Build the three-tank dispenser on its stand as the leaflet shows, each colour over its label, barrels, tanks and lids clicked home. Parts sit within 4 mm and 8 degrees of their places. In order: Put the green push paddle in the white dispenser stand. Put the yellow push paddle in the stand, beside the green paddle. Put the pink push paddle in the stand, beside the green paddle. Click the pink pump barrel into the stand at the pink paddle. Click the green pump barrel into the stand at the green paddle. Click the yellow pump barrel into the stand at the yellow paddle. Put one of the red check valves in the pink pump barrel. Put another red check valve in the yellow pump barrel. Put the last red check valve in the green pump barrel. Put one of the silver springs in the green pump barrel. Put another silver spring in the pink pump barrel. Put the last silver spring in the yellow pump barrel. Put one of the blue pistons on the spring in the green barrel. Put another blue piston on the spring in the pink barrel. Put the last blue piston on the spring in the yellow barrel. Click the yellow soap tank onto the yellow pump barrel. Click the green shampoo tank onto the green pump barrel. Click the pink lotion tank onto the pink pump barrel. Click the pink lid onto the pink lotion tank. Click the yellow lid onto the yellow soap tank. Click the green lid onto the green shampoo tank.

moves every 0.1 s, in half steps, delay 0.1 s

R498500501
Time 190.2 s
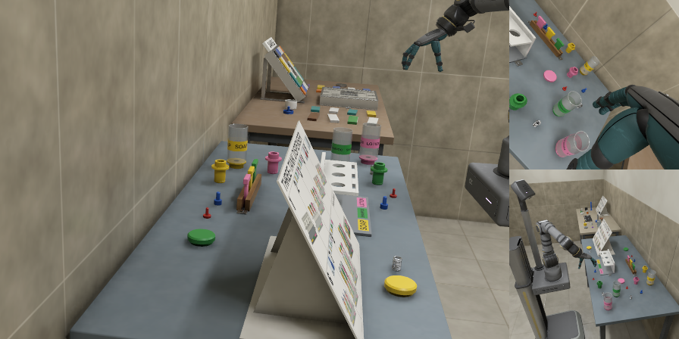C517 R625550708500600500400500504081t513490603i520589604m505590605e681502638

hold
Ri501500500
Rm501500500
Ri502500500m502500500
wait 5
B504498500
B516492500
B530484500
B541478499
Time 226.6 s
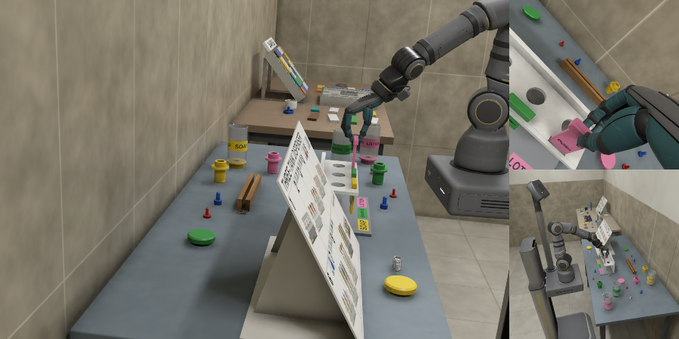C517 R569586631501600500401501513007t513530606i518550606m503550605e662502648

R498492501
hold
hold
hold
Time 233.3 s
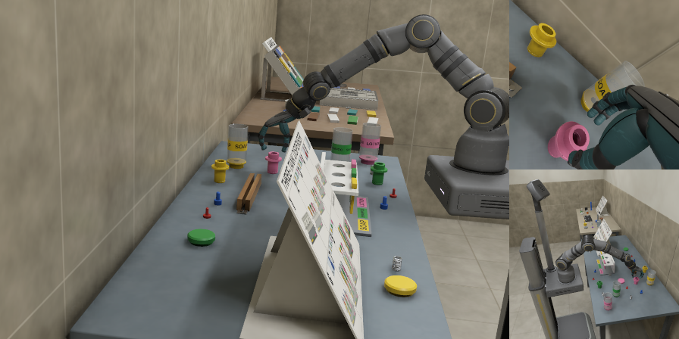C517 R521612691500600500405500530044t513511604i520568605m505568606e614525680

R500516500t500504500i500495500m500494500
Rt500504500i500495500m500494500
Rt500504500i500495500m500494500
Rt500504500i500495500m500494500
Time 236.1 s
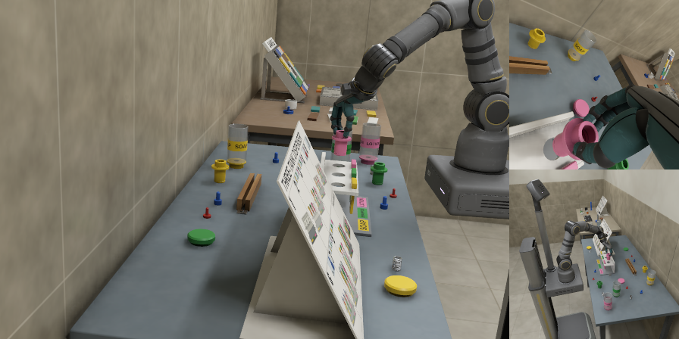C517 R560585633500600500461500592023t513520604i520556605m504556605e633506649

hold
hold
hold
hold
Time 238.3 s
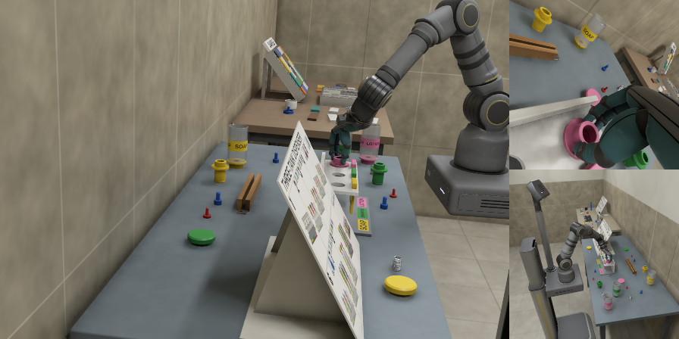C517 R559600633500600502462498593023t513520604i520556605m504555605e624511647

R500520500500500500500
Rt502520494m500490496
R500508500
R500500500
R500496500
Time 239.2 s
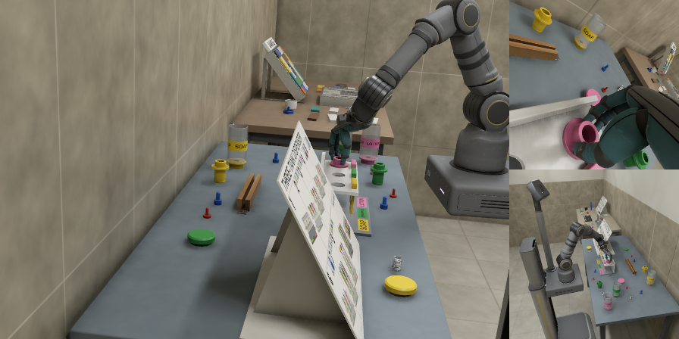C517 R559600633500600502462498593024t513520604i520557605m505556605e625511647

Rt501514496i499493498
Rt501517496i499492498m500490497
Rt500514496i499493498m500491496
Rt500507498i499496499m500495498
R500500500t500499500i499500500m501500500
Ri500501500m500501500
Rt500499500i500502500m500502500
Rt500498500i500502500m500502500
Rt500497500i500502500m500503500
R502488505500502500500t500492500i500508500m500510500
R505466511500506500500t500490500i500511500m500513499
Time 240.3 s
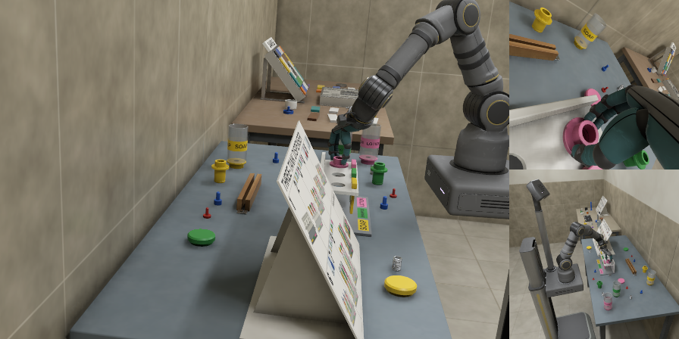C517 R560600633500600502462498593031t513516604i520560605m505560606e625510647

R520454530500516500500m500510499
R540458554500528500500m500504500
R559474577500538500500
R566494587500542500500
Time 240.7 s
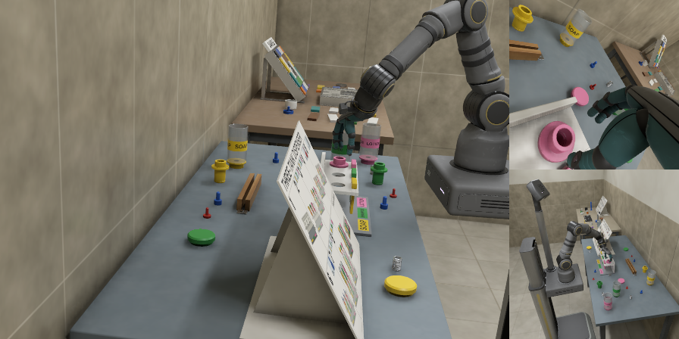C517 R564594638500600502472498596051t513508604i520571605m505572605e629508649

R568506588500544500500
R565514585499546498500
R563518581499548498500
R561518580498548501500
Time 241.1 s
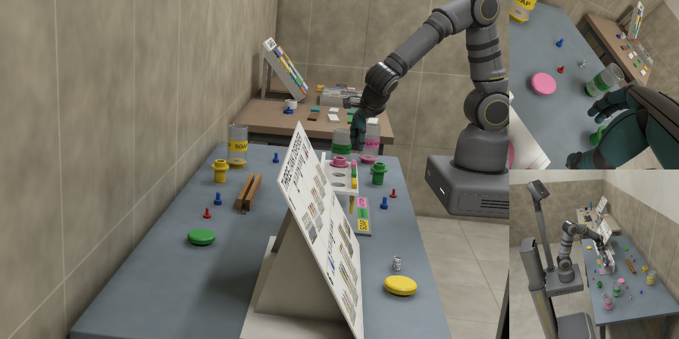C517 R575595652500600501497499600051t513507604i520571605m505571606e637505652

R561520582500548500500
R563522581500546500500
R565530585500546500500
R566542587500546500500
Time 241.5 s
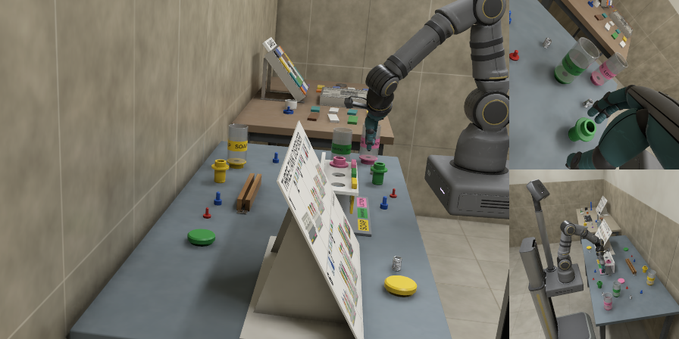C517 R585598665500600501524499597051t513507604i520571605m505571606e641504654

R559554577500540500500
R543562555499530498500
R526554532500518500500
R511534515500510500500
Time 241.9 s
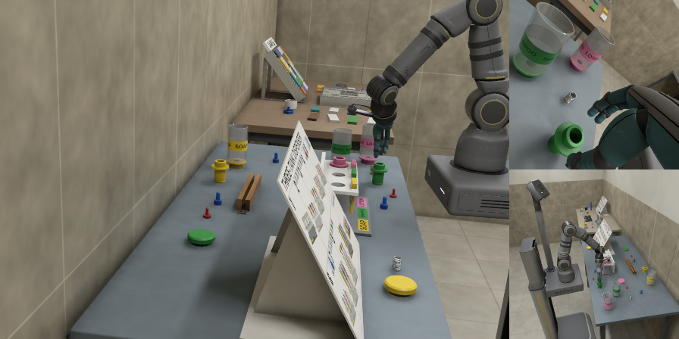C517 R594607677500600500544500590051t513507604i520571605m505571606e640504656

hold
hold
hold
hold
R499514503t500506501i500495500m500495500
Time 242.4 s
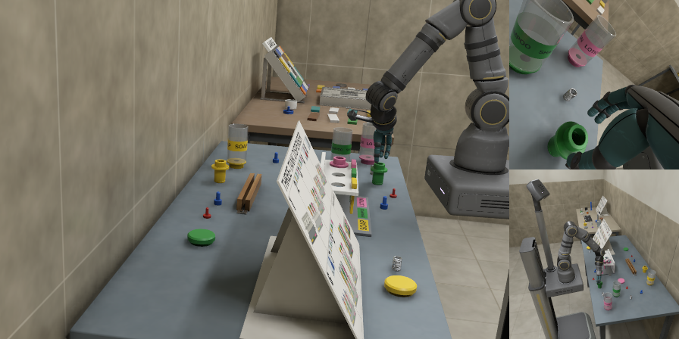C517 R595610678500600500547500588051t513507604i520571605m505571606e637505657

R499526503
R499530503t500506500i500495500m500495500
R499524503t500504500i500495500m500494500
R499514503t499504500i500495500m500494500
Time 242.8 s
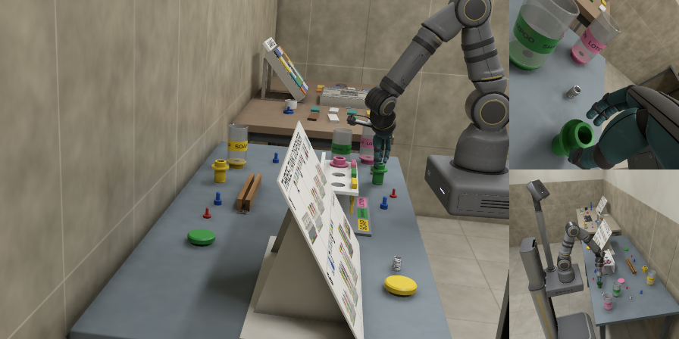C517 R595614678500600500547500588040t513513605i520566605m505566606e634506657

Rt499504500i500495500m500494500
Rt500504500i500494500m500494500
Rt500505500i500494500m500494500
R500500500t500505500i500494500m500494500
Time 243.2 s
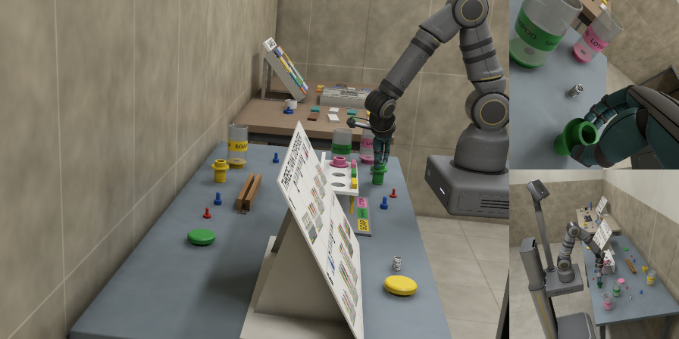C517 R595615678500600500547500588029t513517605i520559606m505559606e633506657

Rt500501500i500494500m500499500
Rt500505499i500498500m500497499
R498496501t501513497i499495498m500494497
R498476501500496500500t501518496i499494498m500492497
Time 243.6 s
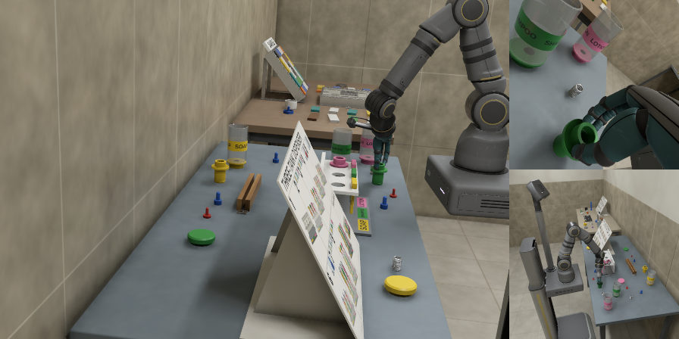C517 R595615678500600500547500588026t513518605i520556606m505557606e633506657

R497452497500492500500t501516496i499493498
R493430485500482500500t501516496i499492498m500491497
R489420470500472500500
R481422454500464500500
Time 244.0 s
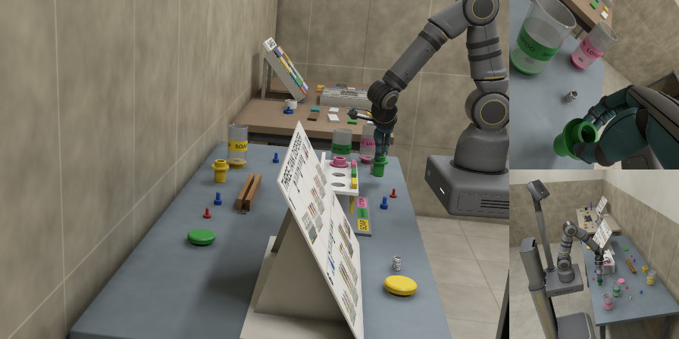C517 R595607677500600500541500591024t513520605i521555605m506556606e639504656

R477432440499460498500
R471442427499458498500t502518495
R468450420499460498500t502519494i498491497m499490496
R468458425500466500500
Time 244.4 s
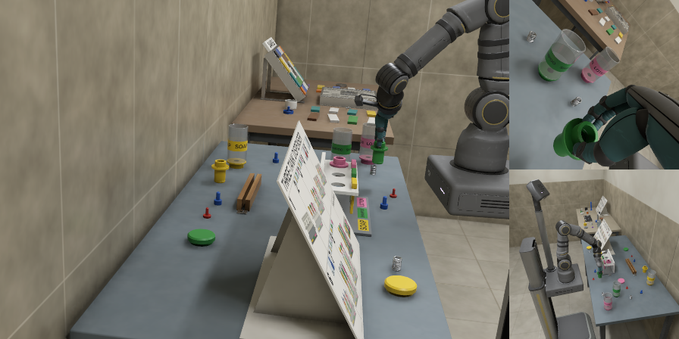C517 R591596667500600500520500598023t513520605i521555605m506556606e649502654

R474468437500474500500t502518495
R482480460
R491490480t501515496i499492498m500492497
hold
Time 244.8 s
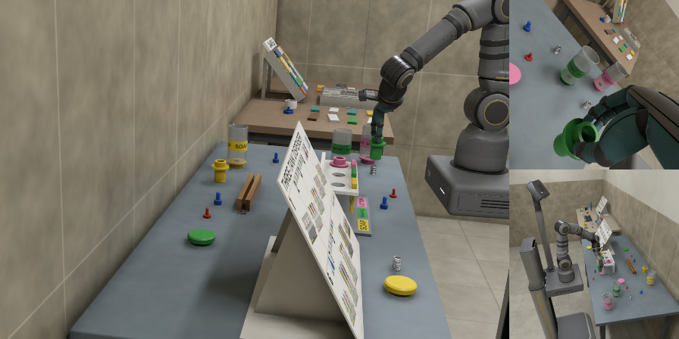C517 R587591657500600501506499600023t513520604i520555605m505556605e650502653

hold
Rt501516496
hold
R498494501
R498482501e502482499
R498464501e504464498
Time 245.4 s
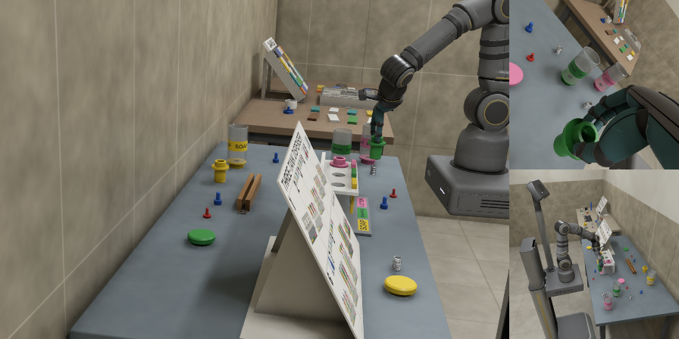C517 R587590656500600500505500600023t513520604i521555605m505556605e650502653

R501448502e504450498
R501442502e504446500
R501448502e501446502
R498464501e496456502
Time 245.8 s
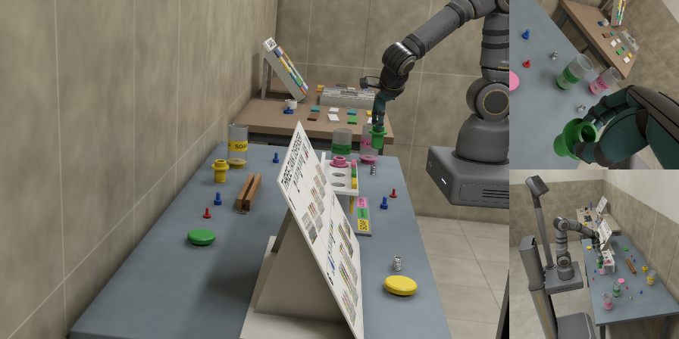C517 R587582656500600500506500600023t513520604i521555605m505556605e651495652

hold
hold
hold
hold
B503503500
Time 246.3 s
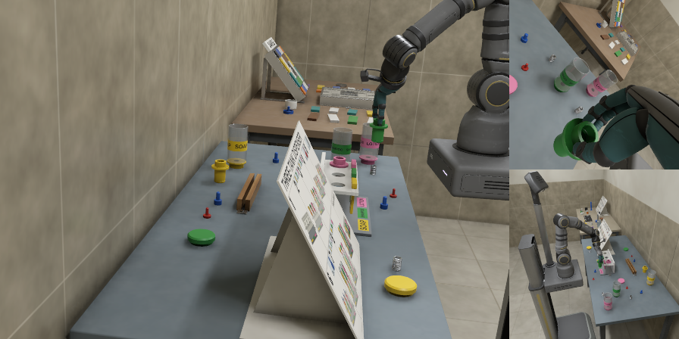C517 R587579656500600500505500600023t513520604i521555605m505556605e650490652

B510512500
B521524500
B530534500
R494500496 B534539500
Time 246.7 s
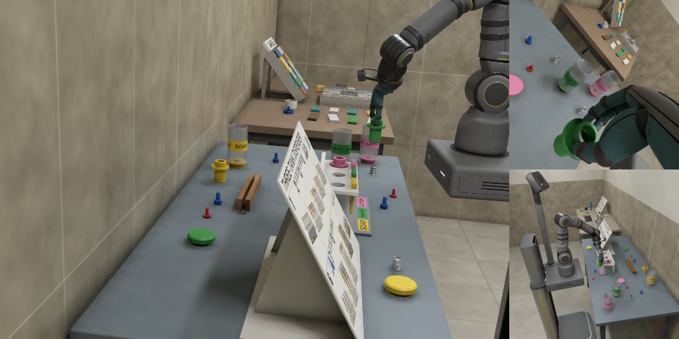C517 R583579652500600500505500600023t513520604i521555605m505556605e646490648

B534538500
B529532499
B520522499
B509511500
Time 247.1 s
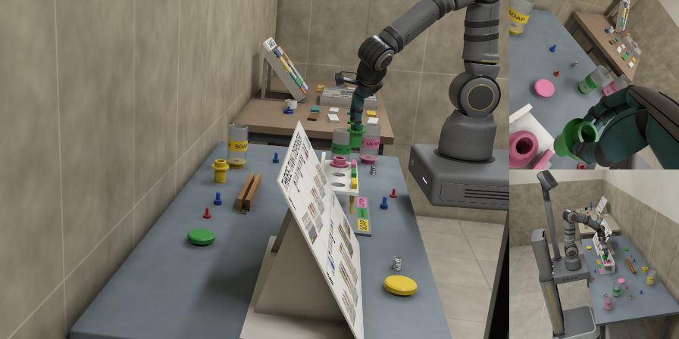C517 R568579637500600501506499600023t513520604i521555605m505556605e632490633

hold
R504498505
hold
R497500499500498500500
